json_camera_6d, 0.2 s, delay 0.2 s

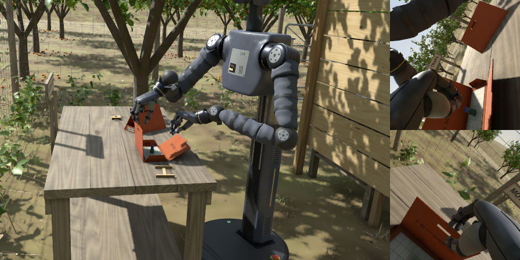R -230 -41 1707, -19 96 20, -87 -7 -50, 18, tips 15 30 125, 24 63 125, 6 64 125, -10 40 66, -21 39 60. L -94 10 1750, -67 73 14, 59 64 -49, 0, tips 15 -46 123, 24 -52 125, 5 -50 125, -11 -43 56, -22 -41 51. Base. Camera 616, 7 -96 -29
{"right": {"position": [-0.230, -0.041, 1.707], "rotation": [0.461, 0.273, -0.844, -0.866, -0.071, -0.496], "gripper": 0.018, "thumb": [0.015, 0.030, 0.125], "index": [0.024, 0.063, 0.125], "middle": [0.006, 0.064, 0.125], "ring": [-0.010, 0.040, 0.066], "little": [-0.021, 0.039, 0.060]}, "left": {"position": [-0.094, 0.010, 1.750], "rotation": [0.445, 0.241, 0.863, 0.594, 0.641, -0.486], "gripper": 0.000, "thumb": [0.015, -0.046, 0.123], "index": [0.024, -0.052, 0.125], "middle": [0.005, -0.050, 0.125], "ring": [-0.011, -0.043, 0.056], "little": [-0.022, -0.041, 0.051]}, "base": [0.000, 0.000, 0.000]}

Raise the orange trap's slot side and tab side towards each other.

{"right": {"position": [-0.230, -0.036, 1.710], "rotation": [0.459, 0.281, -0.843, -0.868, -0.060, -0.493], "gripper": 0.017, "thumb": [0.015, 0.029, 0.125], "index": [0.024, 0.065, 0.126], "middle": [0.006, 0.060, 0.124], "ring": [-0.010, 0.041, 0.066], "little": [-0.021, 0.039, 0.060]}, "left": {"position": [-0.022, 0.019, 1.779], "rotation": [0.521, 0.316, 0.793, 0.471, 0.669, -0.575], "gripper": 0.001, "thumb": [0.016, -0.046, 0.123], "index": [0.024, -0.051, 0.125], "middle": [0.005, -0.049, 0.125], "ring": [-0.010, -0.042, 0.058], "little": [-0.021, -0.041, 0.053]}, "base": [0.000, 0.000, 0.000]}
